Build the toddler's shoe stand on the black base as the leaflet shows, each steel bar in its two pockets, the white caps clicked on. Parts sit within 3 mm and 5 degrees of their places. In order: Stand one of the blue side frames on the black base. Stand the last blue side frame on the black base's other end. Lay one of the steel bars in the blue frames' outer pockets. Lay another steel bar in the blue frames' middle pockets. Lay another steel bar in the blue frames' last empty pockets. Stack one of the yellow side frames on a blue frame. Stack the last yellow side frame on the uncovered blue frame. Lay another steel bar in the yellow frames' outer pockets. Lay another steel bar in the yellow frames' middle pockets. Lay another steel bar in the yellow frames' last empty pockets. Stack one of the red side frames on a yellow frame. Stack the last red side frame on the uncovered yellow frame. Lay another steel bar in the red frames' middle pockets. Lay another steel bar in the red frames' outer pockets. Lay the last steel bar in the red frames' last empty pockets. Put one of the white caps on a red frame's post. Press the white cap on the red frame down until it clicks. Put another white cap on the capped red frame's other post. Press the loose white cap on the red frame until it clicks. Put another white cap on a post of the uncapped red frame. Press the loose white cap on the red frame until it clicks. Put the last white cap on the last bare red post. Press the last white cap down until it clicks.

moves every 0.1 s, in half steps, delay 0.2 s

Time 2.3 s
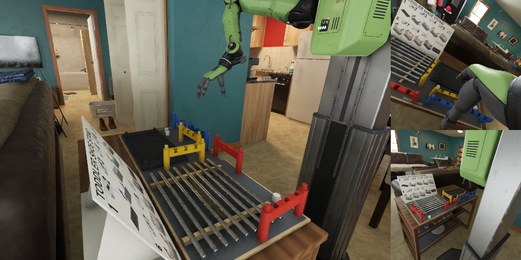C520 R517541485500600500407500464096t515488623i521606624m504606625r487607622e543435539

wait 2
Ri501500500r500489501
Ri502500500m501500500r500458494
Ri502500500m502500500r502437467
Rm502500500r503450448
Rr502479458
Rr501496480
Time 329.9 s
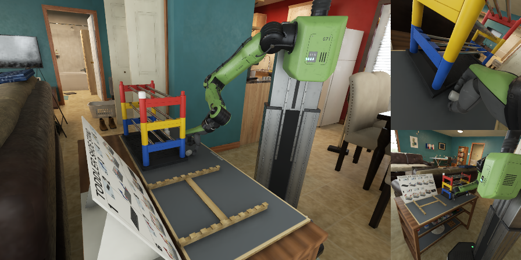C520 R491602462484598493414490551020t515522625i515572626m506544574r490540566e522533523

hold
Rt500506500i500494500
hold
Rt500506500i500494500
Rt500505500i500494500
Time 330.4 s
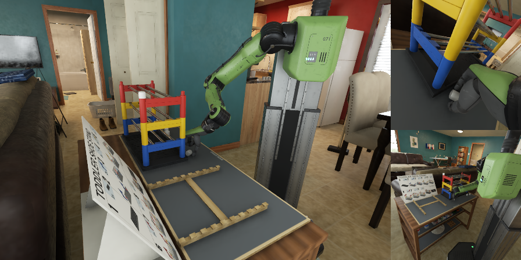C520 R492602462484598493414490551016t515525625i515569626m506543574r490540566e522533523

Rt500505500i500494500
Rt500502500
Rt500506498i501492498
Rt501512496i502487495m500500497r500500497
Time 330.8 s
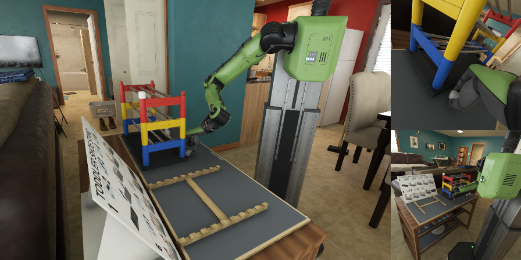C520 R492602462484598493414490551009t515529625i515564626m506544574r490540566e522533523

Rt502518494i503482493
Ri503484494m500500497r500500497
Rt502519494i503483494m500500497r500500497
Rm500500497
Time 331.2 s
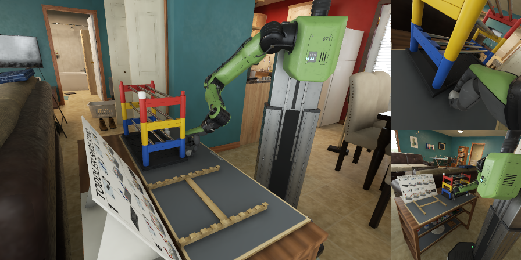C520 R491602462484598493414490551007t515530624i515562625m507544571r490540563e522533523

Rt501518494m500500497r500500497
hold
Rm500500497r500501497
R502490499501500502500
R503470501504500505500
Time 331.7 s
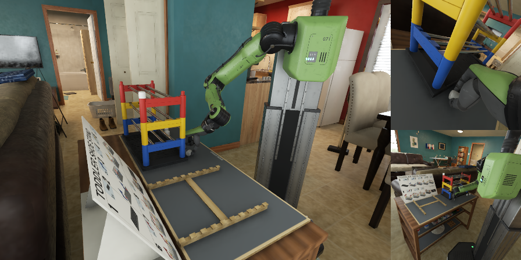C520 R492602462484598493414490551007t515530624i516562625m507544567r490541559e522533523

R519456510504500505500t502518495m500500497r500501498
R546456526
R563468537500502496500
R561486539500502494500
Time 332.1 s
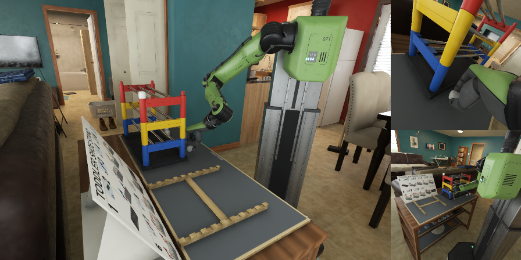C520 R496595464482598494415487550007t515530624i516562625m507544564r490542556e520530525

R545504530497502492500
R525516514497502492500
R508518504
R502510499499500498500
